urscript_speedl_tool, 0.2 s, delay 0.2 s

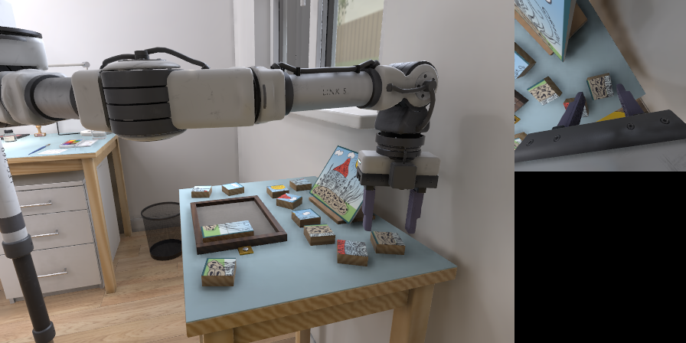R 218 228 459, -1 100 0, 99 1 -15, 58. Base. Camera 1013, 0 28 96, 100 2 0

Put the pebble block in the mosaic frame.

speedl(in_tool([0.002, 0.000, 0.015, 0.00, 0.00, -0.04]), a=5)
rq_move(121)
set_base([0.000, 0.000, 0.00])
